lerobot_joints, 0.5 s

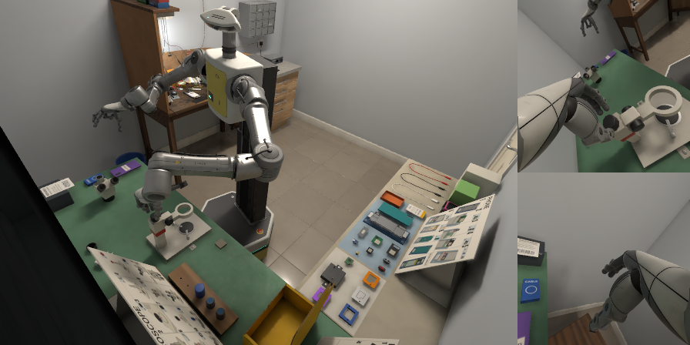R joints 29 53 -50 129 0 -90 90, 609 -266 203, 35 -2 -94, 86 -39 33, 96, tips 10 -4 134, 26 107 136, 6 109 135, -10 43 71. L joints 33 75 -28 99 109 -71 -57, 580 422 201, 4 1 -100, -21 98 0, 36, tips 14 -25 134, 26 -77 136, 7 -77 136, -11 -43 71. Torso joints 791. Base. Camera 674 1176 956, -46 -64 -62, -84 54 7
{"right_j1.pos": 29.4, "right_j2.pos": 53.0, "right_j3.pos": -49.7, "right_j4.pos": 128.8, "right_j5.pos": -0.2, "right_j6.pos": -90.5, "right_j7.pos": 90.5, "right_grip.pos": 93, "right_thumb_x.pos": 9.6, "right_thumb_y.pos": -4.5, "right_thumb_z.pos": 134.1, "right_index_x.pos": 25.7, "right_index_y.pos": 107.0, "right_index_z.pos": 136.2, "right_middle_x.pos": 6.4, "right_middle_y.pos": 108.7, "right_middle_z.pos": 135.3, "right_ring_x.pos": -10.4, "right_ring_y.pos": 43.0, "right_ring_z.pos": 71.2, "left_j1.pos": 32.8, "left_j2.pos": 75.0, "left_j3.pos": -28.2, "left_j4.pos": 98.9, "left_j5.pos": 109.0, "left_j6.pos": -71.3, "left_j7.pos": -56.8, "left_grip.pos": 35, "left_thumb_x.pos": 14.3, "left_thumb_y.pos": -24.6, "left_thumb_z.pos": 134.4, "left_index_x.pos": 25.6, "left_index_y.pos": -76.6, "left_index_z.pos": 135.9, "left_middle_x.pos": 7.1, "left_middle_y.pos": -76.7, "left_middle_z.pos": 135.6, "left_ring_x.pos": -10.7, "left_ring_y.pos": -43.4, "left_ring_z.pos": 70.8, "t1.pos": 791.3, "forward.pos": 0.0, "left.pos": 0.0, "turn_left.pos": 0.0}

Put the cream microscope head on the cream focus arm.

{"right_j1.pos": 37.7, "right_j2.pos": 46.3, "right_j3.pos": -55.3, "right_j4.pos": 120.6, "right_j5.pos": 5.1, "right_j6.pos": -78.4, "right_j7.pos": 82.1, "right_grip.pos": 75, "right_thumb_x.pos": 11.1, "right_thumb_y.pos": 8.3, "right_thumb_z.pos": 133.9, "right_index_x.pos": 25.6, "right_index_y.pos": 97.7, "right_index_z.pos": 135.6, "right_middle_x.pos": 6.9, "right_middle_y.pos": 98.0, "right_middle_z.pos": 135.3, "right_ring_x.pos": -10.3, "right_ring_y.pos": 43.0, "right_ring_z.pos": 71.1, "left_j1.pos": 29.6, "left_j2.pos": 86.5, "left_j3.pos": -21.1, "left_j4.pos": 103.2, "left_j5.pos": 115.8, "left_j6.pos": -72.4, "left_j7.pos": -56.2, "left_grip.pos": 34, "left_thumb_x.pos": 14.7, "left_thumb_y.pos": -24.6, "left_thumb_z.pos": 134.4, "left_index_x.pos": 25.7, "left_index_y.pos": -76.5, "left_index_z.pos": 136.0, "left_middle_x.pos": 7.2, "left_middle_y.pos": -76.6, "left_middle_z.pos": 135.6, "left_ring_x.pos": -10.5, "left_ring_y.pos": -43.2, "left_ring_z.pos": 70.8, "t1.pos": 791.3, "forward.pos": -0.2, "left.pos": 0.0, "turn_left.pos": 0.0}
